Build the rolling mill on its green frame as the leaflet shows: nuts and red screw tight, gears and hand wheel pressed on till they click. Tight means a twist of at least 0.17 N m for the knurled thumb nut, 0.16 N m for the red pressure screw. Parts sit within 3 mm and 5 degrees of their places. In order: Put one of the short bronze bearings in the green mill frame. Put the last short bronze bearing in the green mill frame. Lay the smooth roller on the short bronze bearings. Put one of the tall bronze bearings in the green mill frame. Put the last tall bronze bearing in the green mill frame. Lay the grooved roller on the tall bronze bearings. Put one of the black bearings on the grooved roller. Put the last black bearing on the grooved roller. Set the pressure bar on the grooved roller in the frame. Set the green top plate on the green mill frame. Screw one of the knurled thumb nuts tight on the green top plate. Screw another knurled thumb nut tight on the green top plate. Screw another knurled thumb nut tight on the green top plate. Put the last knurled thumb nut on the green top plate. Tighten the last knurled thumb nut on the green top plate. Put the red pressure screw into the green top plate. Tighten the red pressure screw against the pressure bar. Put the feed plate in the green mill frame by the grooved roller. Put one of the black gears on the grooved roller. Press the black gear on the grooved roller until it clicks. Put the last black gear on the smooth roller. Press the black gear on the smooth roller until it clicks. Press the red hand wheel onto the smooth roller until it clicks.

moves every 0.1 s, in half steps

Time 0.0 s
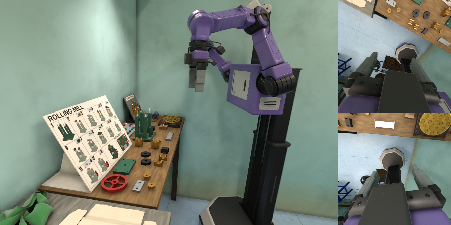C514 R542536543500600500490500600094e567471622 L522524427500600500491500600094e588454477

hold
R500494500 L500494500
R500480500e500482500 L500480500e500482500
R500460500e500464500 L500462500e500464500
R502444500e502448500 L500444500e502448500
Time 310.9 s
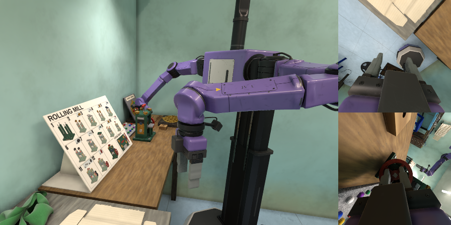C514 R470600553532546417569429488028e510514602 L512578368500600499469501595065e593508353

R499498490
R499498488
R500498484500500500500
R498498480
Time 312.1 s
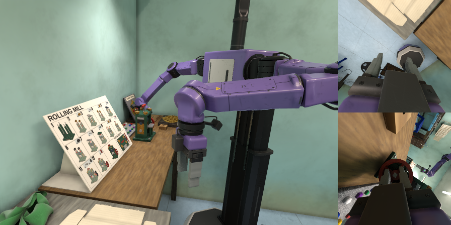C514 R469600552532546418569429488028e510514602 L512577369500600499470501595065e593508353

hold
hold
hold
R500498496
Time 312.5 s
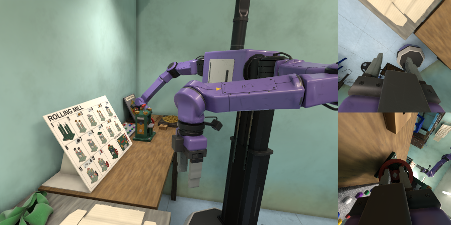C514 R469600552532546418570429487028e510514602 L512577368500600499469501595065e593508353

L498502498
R500498498
hold
R502498498498500500500
R500498498 L502500498
hold
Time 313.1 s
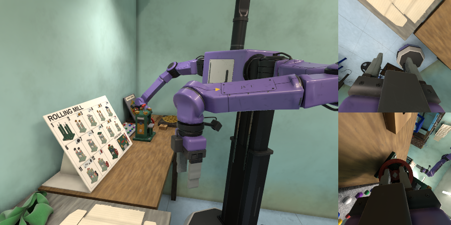C514 R469600552532546417569429487028e510514602 L511578368501600499470501595065e592508353

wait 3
R502498502
R504498504
R503498508498500502500
R505498511
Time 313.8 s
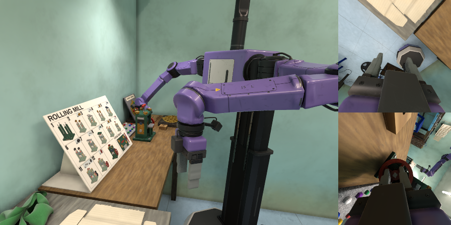C514 R470600552532546417570429488028e510514602 L511578368501600500470501595065e593508353

hold
hold
hold
R502498502500500500510
R502498500
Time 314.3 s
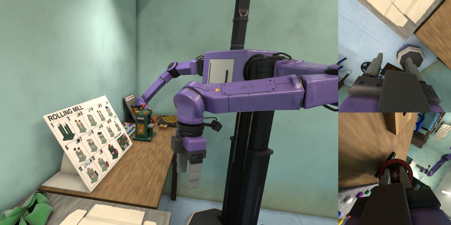C514 R470600552532546417570429488038e510514602 L511578368501600500470501595065e593508353

R503498512
R506498527
R507488551
R508470563502498502500
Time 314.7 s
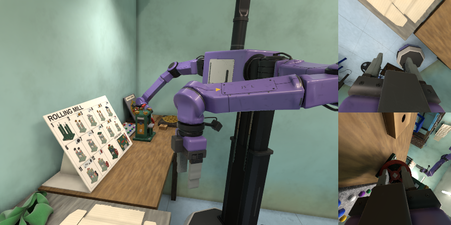C514 R470599556532546417570430487038e511514603 L511578368500600500470501595065e593508353

R497440556515494509500
R483412535530488519500
R469392513544484526500
R460382502551482531500
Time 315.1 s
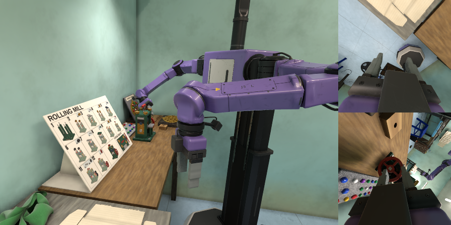C514 R469588563532558425575437483038e521509609 L511578368500600499470501595065e593508353

R456378500555480535500
R452376500555480535500
R452374501557480535500
R450374501557480535503
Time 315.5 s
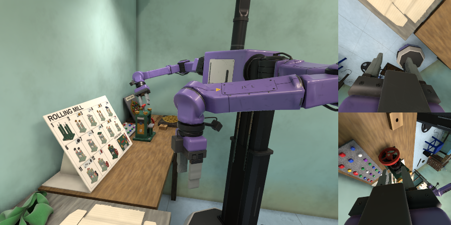C514 R462570563526582448588458477038e528508612 L512578368501600500470501595065e593508353

R450372501557480535500
R450370499557480535500
R450370499555482533500
R452374500551482533500
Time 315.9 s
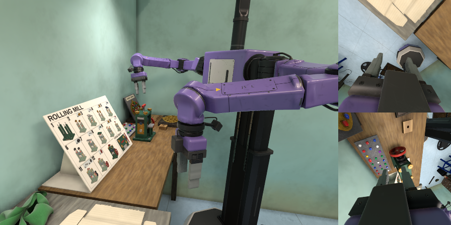C514 R455550563512597477596482477038e524505610 L511578368500600499470501595065e593508353

R458392500544486528500
R468416499534488521500
R480448498
hold
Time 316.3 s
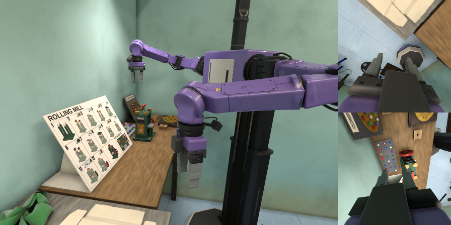C514 R449536563501600498598499482041e518500607 L511578368500600499470501595065e593508353

hold
hold
hold
hold
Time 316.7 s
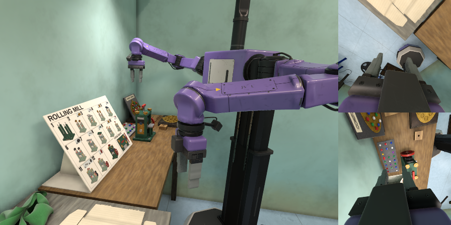C514 R448534563500600499598500482041e517500607 L511578368500600499470501595065e593508353

hold
hold
hold
hold
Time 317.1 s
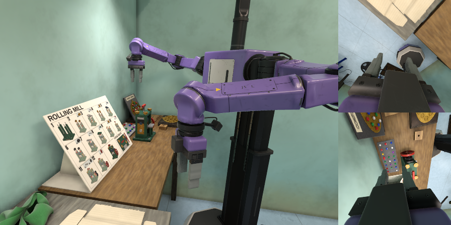C514 R448534563500600499598500482041e517500607 L511578368500600500470501595065e593508353

hold
hold
hold
hold
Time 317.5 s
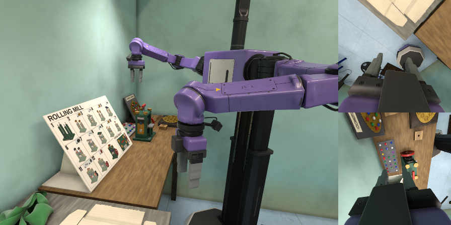C514 R448534563500600499598500482041e517500607 L511578368500600499470501595065e593508353

done
